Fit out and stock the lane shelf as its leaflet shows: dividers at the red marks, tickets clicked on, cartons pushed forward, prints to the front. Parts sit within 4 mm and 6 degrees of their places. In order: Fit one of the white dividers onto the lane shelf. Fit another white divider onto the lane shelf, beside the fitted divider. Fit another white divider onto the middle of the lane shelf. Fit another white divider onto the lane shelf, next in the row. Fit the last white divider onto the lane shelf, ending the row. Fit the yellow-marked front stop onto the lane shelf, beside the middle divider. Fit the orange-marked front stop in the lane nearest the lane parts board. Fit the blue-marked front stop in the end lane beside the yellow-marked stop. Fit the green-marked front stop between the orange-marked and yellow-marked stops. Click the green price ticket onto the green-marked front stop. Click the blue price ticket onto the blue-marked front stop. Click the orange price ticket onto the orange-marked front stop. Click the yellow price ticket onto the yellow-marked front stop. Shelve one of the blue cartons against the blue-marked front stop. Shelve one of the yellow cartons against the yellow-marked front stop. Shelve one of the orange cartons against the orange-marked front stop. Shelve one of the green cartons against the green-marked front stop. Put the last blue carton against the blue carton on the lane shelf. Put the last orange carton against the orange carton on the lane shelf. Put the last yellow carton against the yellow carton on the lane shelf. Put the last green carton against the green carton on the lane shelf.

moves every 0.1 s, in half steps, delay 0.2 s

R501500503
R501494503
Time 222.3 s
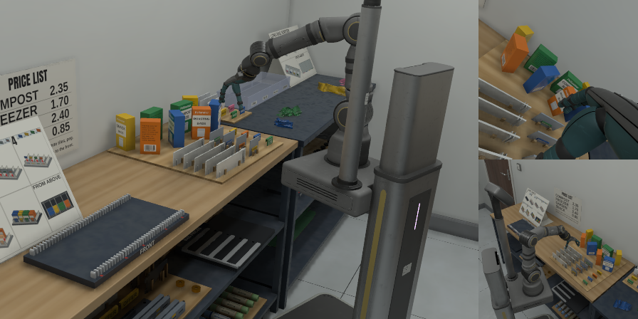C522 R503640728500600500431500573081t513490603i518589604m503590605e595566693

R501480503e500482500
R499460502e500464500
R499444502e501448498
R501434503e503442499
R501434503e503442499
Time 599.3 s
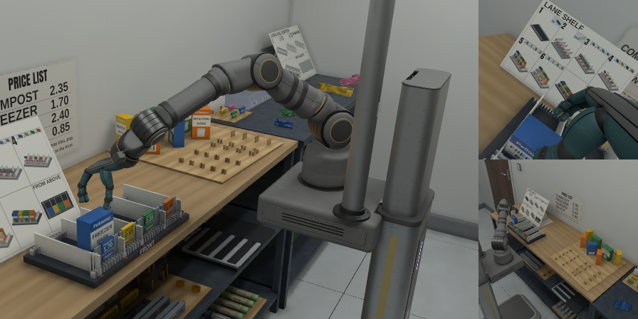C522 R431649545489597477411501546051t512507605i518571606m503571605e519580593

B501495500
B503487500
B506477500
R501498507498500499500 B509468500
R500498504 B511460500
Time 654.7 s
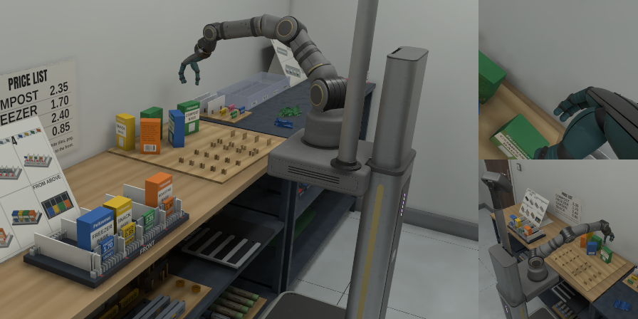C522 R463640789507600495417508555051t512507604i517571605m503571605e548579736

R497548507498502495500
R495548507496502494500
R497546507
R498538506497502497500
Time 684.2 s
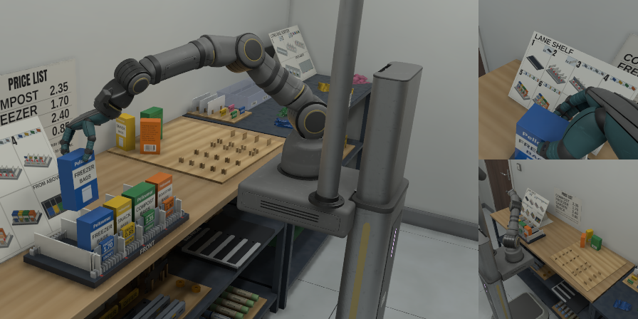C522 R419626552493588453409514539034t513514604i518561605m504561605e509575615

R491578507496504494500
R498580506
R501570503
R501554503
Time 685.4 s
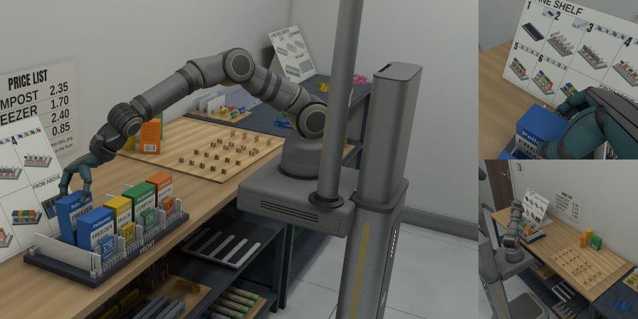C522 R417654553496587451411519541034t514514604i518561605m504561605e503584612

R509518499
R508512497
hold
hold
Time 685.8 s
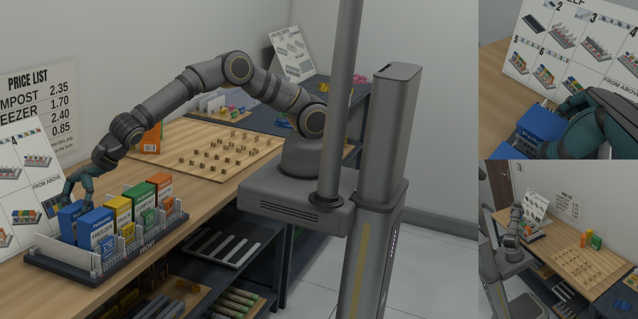C522 R418658552496587451411519541034t514514604i518561605m504561605e503584612

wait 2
Rt500512498i500493499m500495499
Rt500501500i500500501m500499500
Rt500499500i500501500m500501500
Rt500499500i500502500m500502500
Rt500499500m500502500
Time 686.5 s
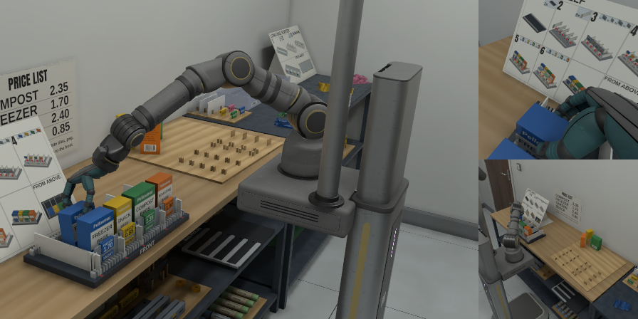C522 R419658552496587451411518541037t513513605i518562606m504562605e503584611

Rt500498500i500503500m500503500
Rt500493500i500508500m500508500
Rt500495500
hold
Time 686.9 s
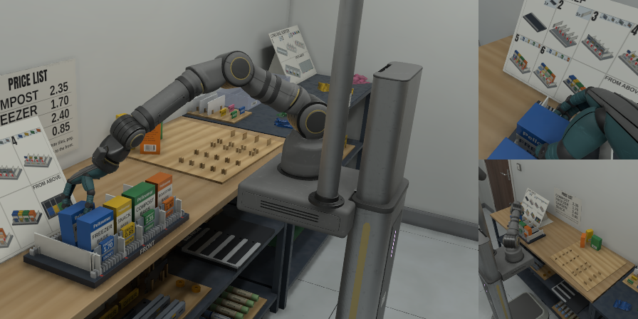C522 R419658552496587451411519541044t513509605i518566606m504566605e503584611

Rt499500500
R501494503
R501484503
R501470503
R501454503
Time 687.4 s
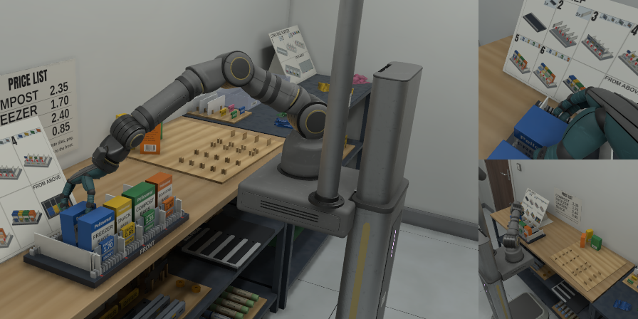C522 R419658552496587451411519541052t513507605i518571606m504571605e503584611

R499448502
R500448500
R499460502
hold
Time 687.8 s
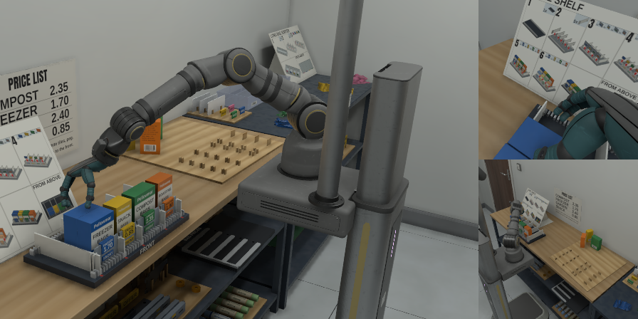C522 R419652552496587451411519541052t513507605i518571606m504571605e504582612

R501488503
hold
hold
hold
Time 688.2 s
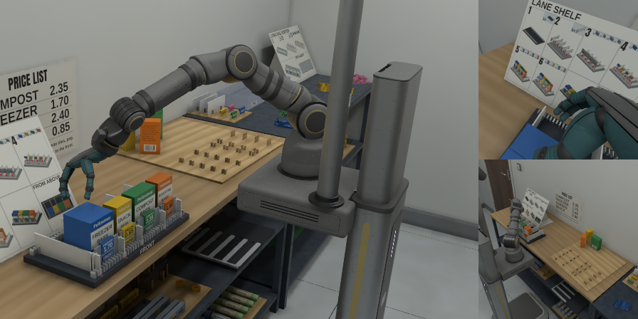C522 R419648552496587451411519541052t513507605i518571606m504571605e505581613

hold
hold
R501498503
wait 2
R498492521505496498500
R494486539512488497500
R488476573522478494500e490498544
R484468602533468490500
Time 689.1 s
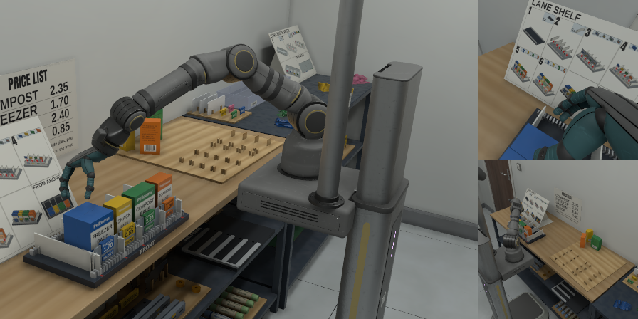C522 R419648553497588452410519540052t513507605i518571606m504571605e505580614

R483464630539458486500
R484466648542450483500
R490472659540442482500
R494478665538436482500
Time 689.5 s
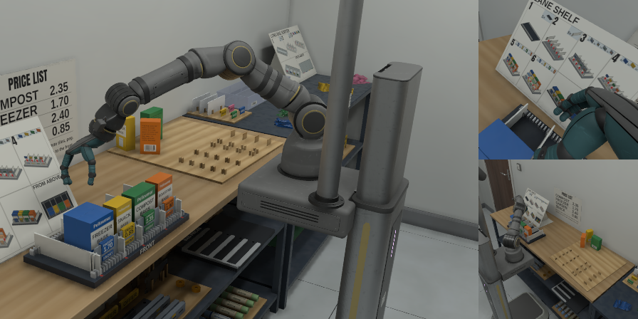C522 R417643569508594468406517528052t512507605i518571606m504571605e503580623

R502482668535432480500
R506486668532426481500
R511490668525422482500
R514496665520418485500
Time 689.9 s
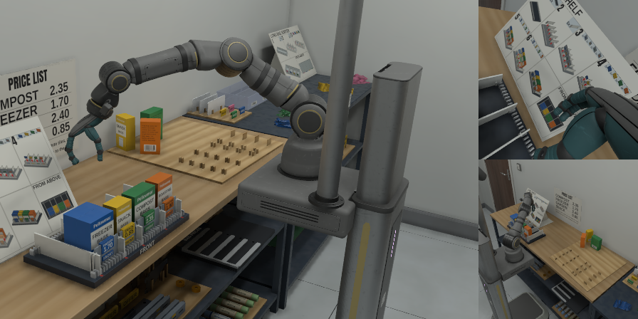C522 R416640595524597493403524500052t512507605i518571606m504571605e502581634

R515498663515416491500
R515502657511414496500e508524584
R516504650506412501500e512528584
R516506646504412506500
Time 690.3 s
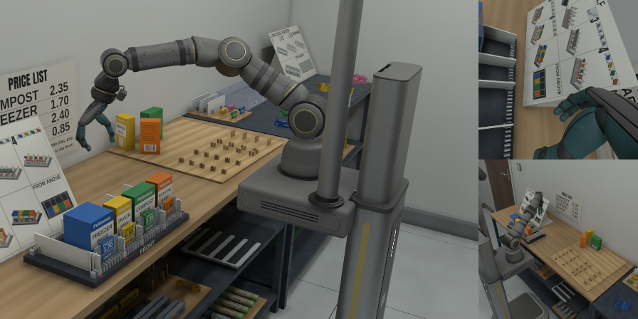C522 R419640621529594515413533462052t512507605i518571606m504571605e503583646

R514510639503414514500
R512512634500416520500
R511516627500418526500
R509520621500418530500
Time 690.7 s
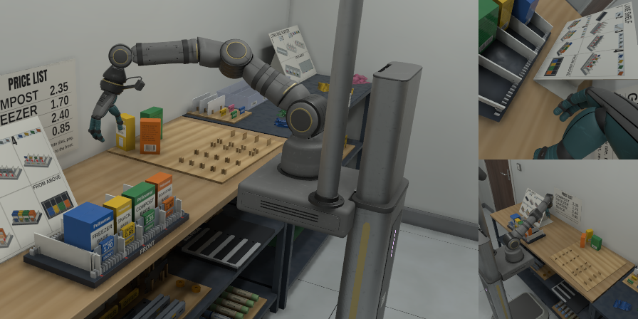C522 R420641644515595528438531428052t512507605i518571606m504571605e506588659

R507526616501420538500
R505532611503424543500
R503536599505432544500
R502538588506442542500
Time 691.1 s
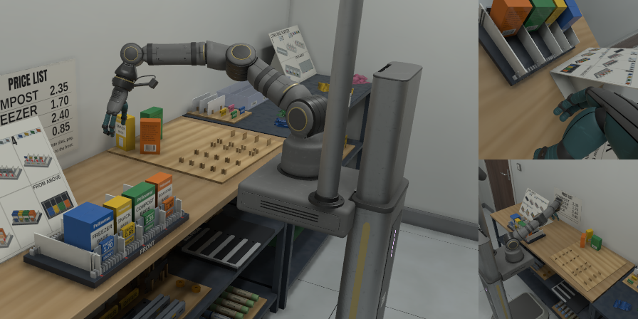C522 R421644662486595528470523408052t512507605i518571606m504571605e511593670

R501532568505456533500
R503524549504468526500
R503514529
R503508514501490507500
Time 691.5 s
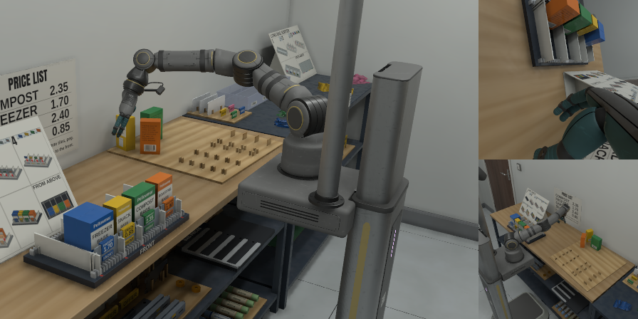C522 R420650675459588523494522403052t512507605i518571606m504571605e515599677

hold
R499500502
hold
hold
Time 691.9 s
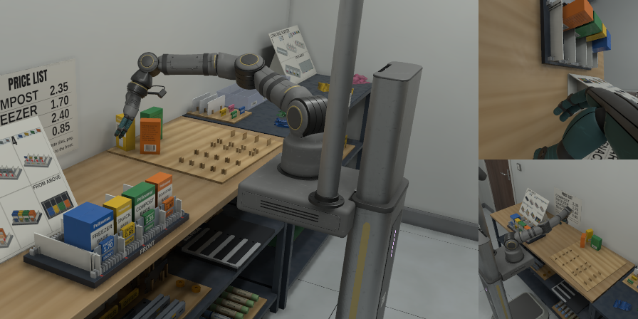C522 R420651678454586521499523403052t512507605i518571606m504571605e516600678

hold
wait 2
B500497500
B502488500
B504474500
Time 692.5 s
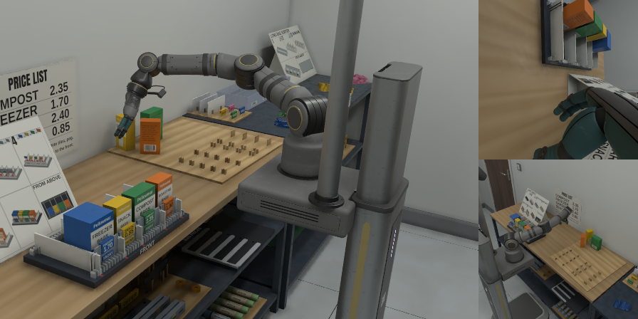C522 R420651678454586521499523403052t512507605i518571606m504571605e516600678

B505461501
B506450501
B507442501
B508438500
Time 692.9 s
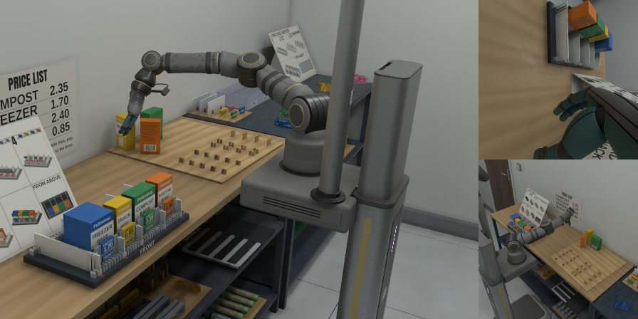C522 R424651689454586521499523403052t512507605i518571606m504571605e521600693

B508437500
B508439501
B507445501
B506454501
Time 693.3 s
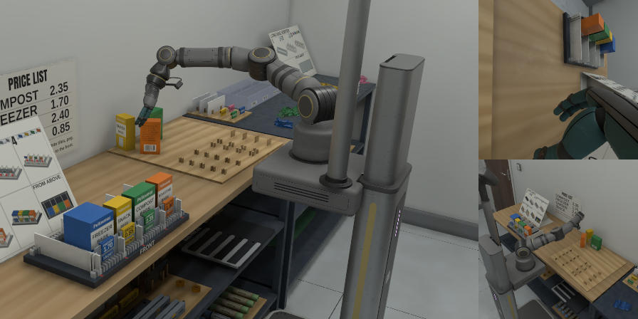C522 R432651714454586521500523403052t512507605i518571606m504571605e529600717

B505465500
B503479500
B501492500
hold
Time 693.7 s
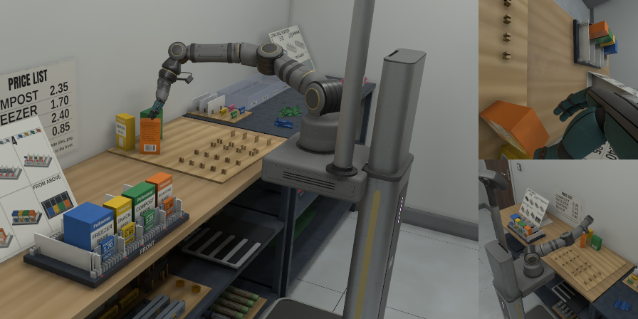C522 R438651731454586520500523403052t512507605i518571606m504571605e534600732

hold
hold
hold
hold
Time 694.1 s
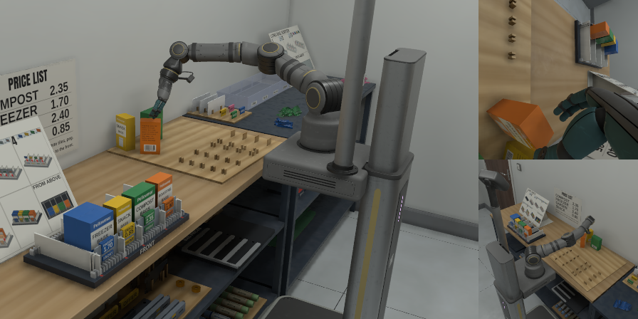C522 R438651731454586520500523403052t512507605i518571606m504571605e534600732

R506512501500502500500
R513526501500504500500
R514542502
R513550501
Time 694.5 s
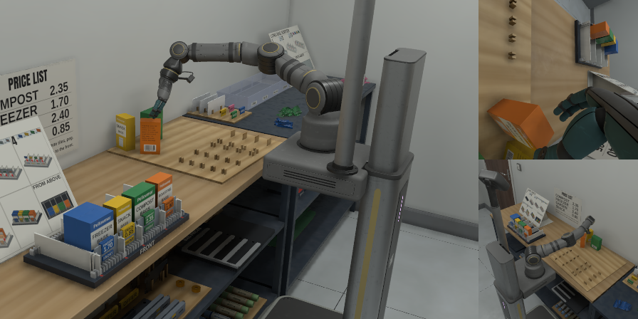C522 R439652732454586521499523403052t512507605i518571606m504571605e535600733

R508552501500502500500
R504546500
R502530501
hold
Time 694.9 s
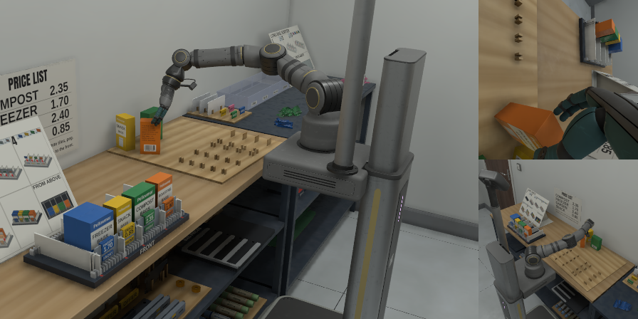C522 R440659732454586521498523403052t512507605i518571606m504571605e536602735

hold
hold
hold
Rt500503500i500498500m500497500
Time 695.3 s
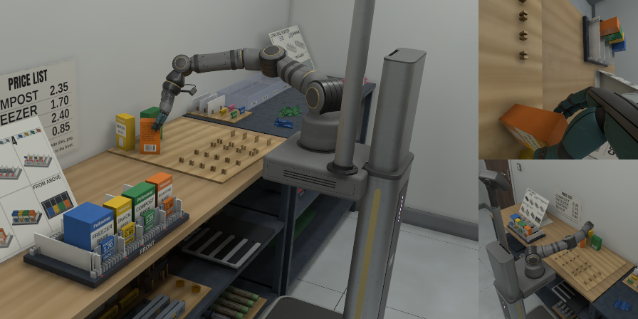C522 R440662732454586522498523403052t512507605i518571606m504571605e536603735

Rt500505500i500496500m500495500
Rm500495500
Rt500504500i500496500m500495500
Rt500504500i500495500m500495500
Rt500504500i500495500m500495500
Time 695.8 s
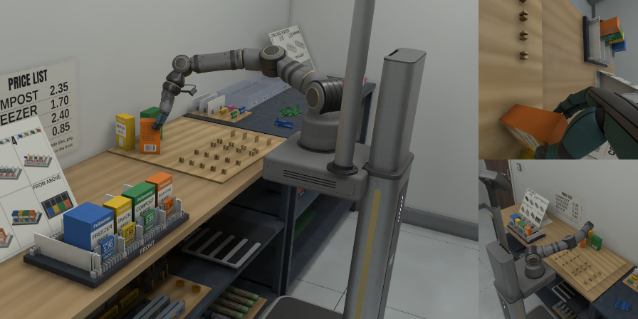C522 R440662732454586522498523403043t513511605i518568606m504566605e536603735

Rt500499500i500494500m500500499
Rt500504499i500497499m500498499
Rt501514498i500492499m500496499
Rt502524495i499488497m500493498
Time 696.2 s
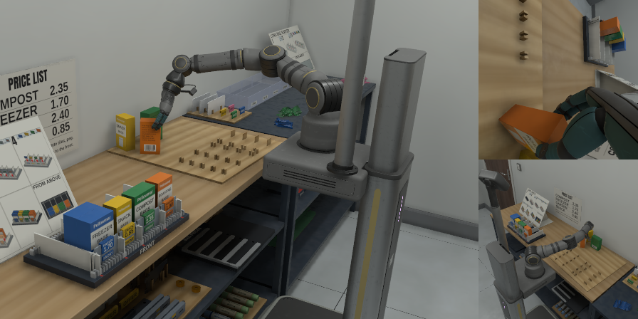C522 R440662732454586522498523403040t513511605i518563606m504564605e536603735

R502496501t502524495i499486497m500492498
R502484501t501524494i499484496m500490498
R501468498500502500500
R505450483500512500500
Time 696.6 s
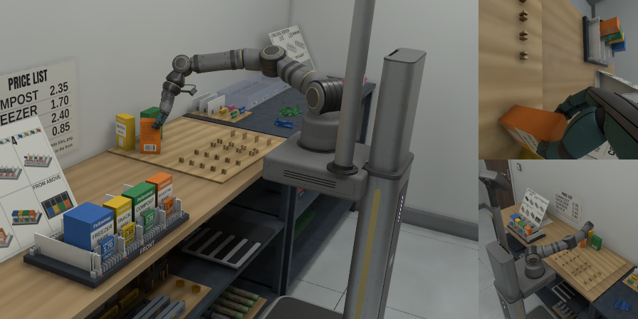C522 R441662732454586522498523403036t513515604i517563605m503563605e536603735

R509444465502524501500i500484496
R515448445502538501500
R518458432500546500500
R521468426499550502500
